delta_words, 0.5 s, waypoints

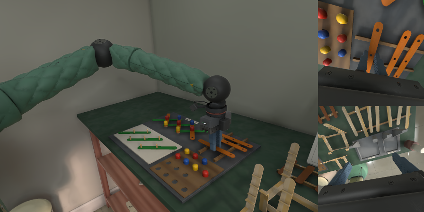R 346 168 148, 0 100 0, 55 0 -84, 110. L 169 384 607, 0 100 0, 81 0 59, 17. Base. Camera 422, -3 34 94, 100 9 0

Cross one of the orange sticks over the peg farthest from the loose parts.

R left 1 up 1 L left 63 up 29 away 37 cw 10 close 17 B500500500
